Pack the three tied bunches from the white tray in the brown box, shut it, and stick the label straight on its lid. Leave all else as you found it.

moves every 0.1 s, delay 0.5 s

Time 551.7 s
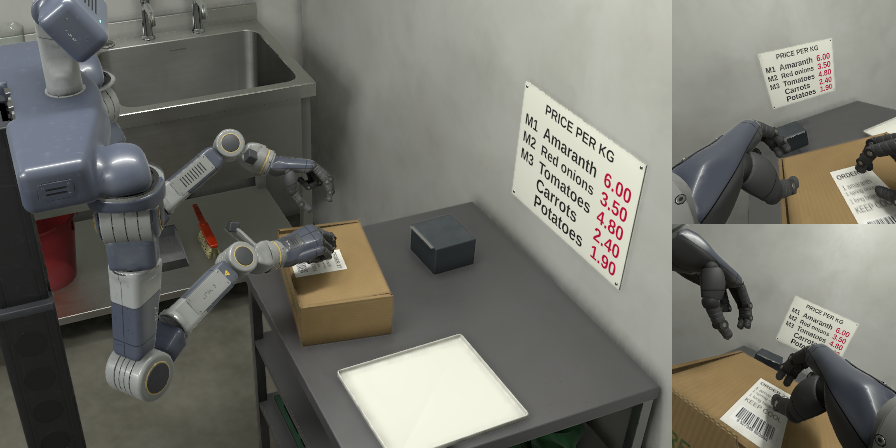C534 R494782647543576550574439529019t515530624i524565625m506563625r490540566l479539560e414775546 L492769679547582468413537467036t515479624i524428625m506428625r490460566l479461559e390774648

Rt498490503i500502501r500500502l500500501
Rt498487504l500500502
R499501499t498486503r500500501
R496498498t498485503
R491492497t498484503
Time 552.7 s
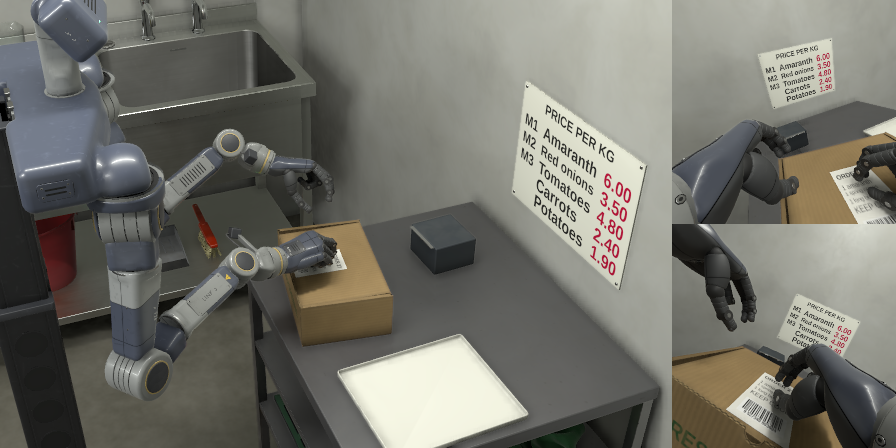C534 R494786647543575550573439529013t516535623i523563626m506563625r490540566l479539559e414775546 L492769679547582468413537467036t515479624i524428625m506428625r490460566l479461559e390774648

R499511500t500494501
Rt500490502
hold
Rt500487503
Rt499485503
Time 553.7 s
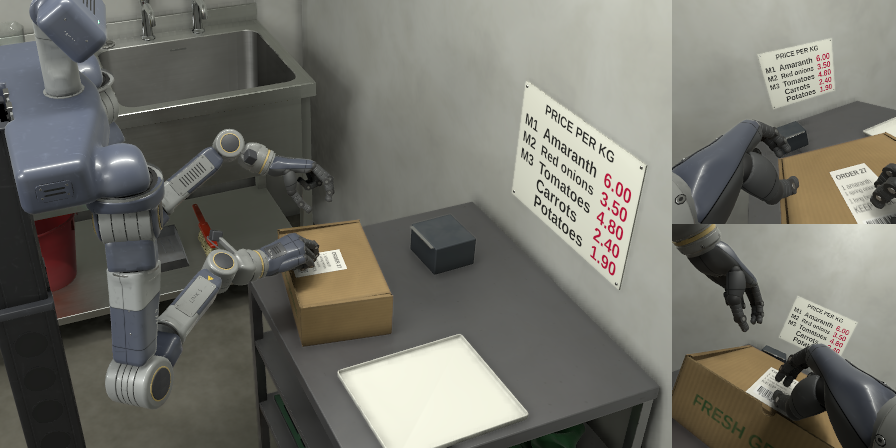C534 R484786645543575550573439529012t516536623i523563626m506563625r490540566l479539560e416773538 L492769679547582468413537467036t515479624i524428625m506428625r490460566l479461559e390774648

R497472467t500499499i500507500m500507500
R498477460t501507499m500505500e503482461
R499482462t501507499i500506500m500506500e502480462
R500486469e498481469
R499491480e497487480
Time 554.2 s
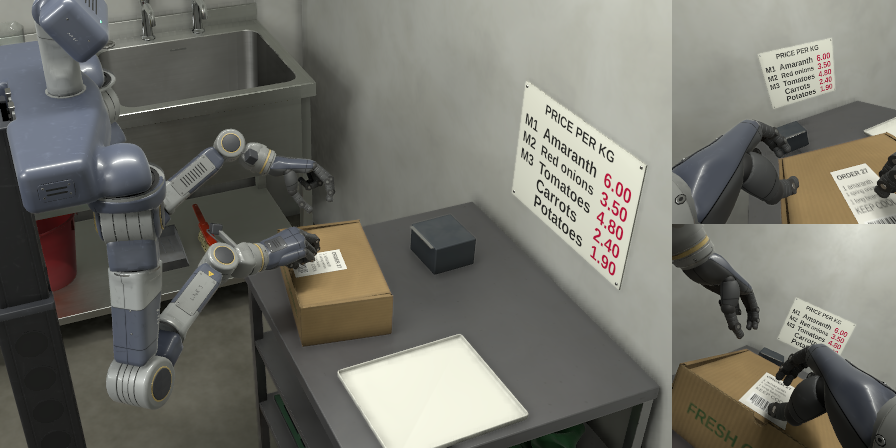C534 R484780643543576550574439530036t515515626i523566626m506566625r490540566l479539560e416773538 L492769679547582467413537467036t515479624i524428625m506428625r490460566l479461559e390774648

Re499494492
R499499499
hold
hold
hold
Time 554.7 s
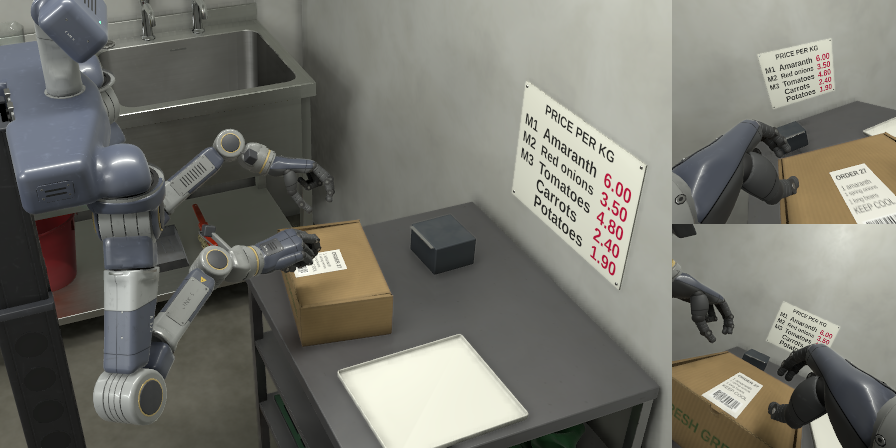C534 R484770624543575550573439529040t515519625i523574626m506574625r490540566l479539560e416763519 L492769679547582468413537467036t515479624i524428625m506428625r490460566l479461559e390774648

hold
hold
hold
hold
hold
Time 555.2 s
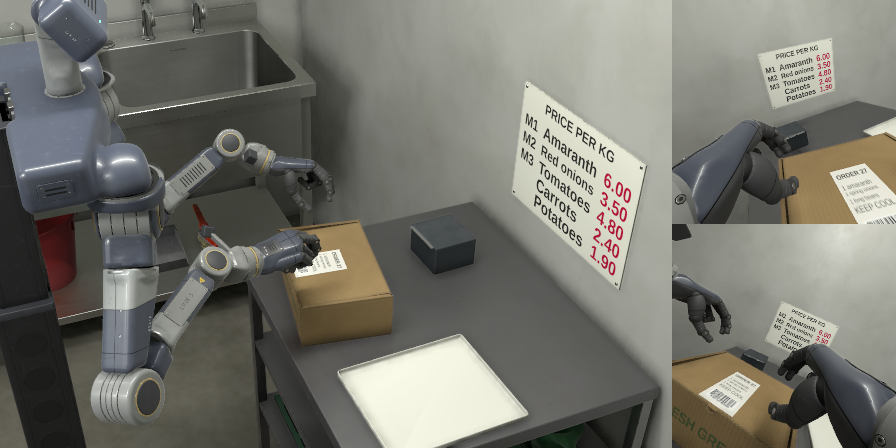C534 R484769623543575550574439529040t515519625i523574626m506574625r490540566l479539560e416762517 L492769679547582468413537467036t515479624i524428625m506428625r490460566l479461559e390774648

hold
hold
hold
hold
hold
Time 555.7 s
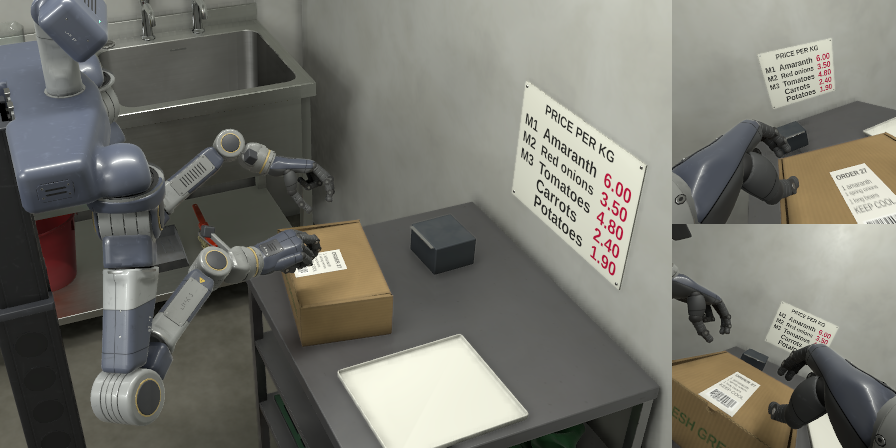C534 R484769623543575550574439529040t515519625i523574626m506574625r490540566l479539560e416762517 L492769679547582468413537467036t515479624i524428625m506428625r490460566l479461559e390774648

done
